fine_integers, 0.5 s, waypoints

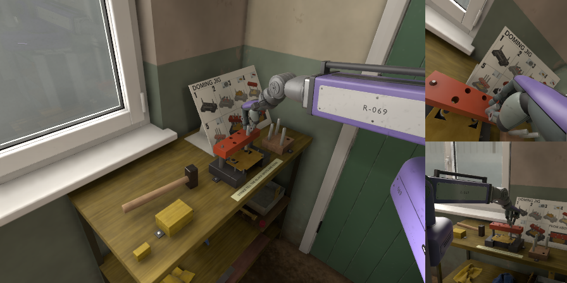R 510 -376 917, 1 -4 -100, 77 -64 3, 4, tips 15 36 122, 24 55 121, 5 56 123, -8 29 64, -17 31 56. Base. Camera 398 419 1367, 25 -80 -55, -95 -31 3
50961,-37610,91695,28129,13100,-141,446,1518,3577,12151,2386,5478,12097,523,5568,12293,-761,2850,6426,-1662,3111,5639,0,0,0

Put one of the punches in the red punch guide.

50835,-37545,91049,28129,13101,-146,0,1525,3677,12151,2386,5576,12097,522,5666,12292,-783,2849,6288,-1662,3111,5539,73,-18,1
